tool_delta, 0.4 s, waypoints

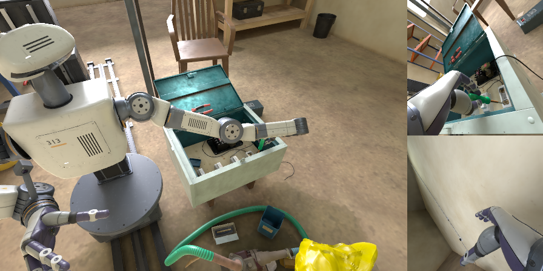R -216 382 127, 100 -1 -6, -6 -41 -91, 96, tips 15 -12 123, 21 106 124, 4 106 125, -13 107 122, -28 104 102. L 291 803 736, -26 96 -5, 62 13 -77, 9, tips 14 -34 124, 23 -55 124, 6 -61 126, -10 -43 56, -22 -41 51. Base. Camera 1200, -2 71 70, 100 2 0

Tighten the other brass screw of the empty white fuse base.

R500500500 L498499501503502499491t500490497i500502499m500508497r500500502l500500500 B499500500
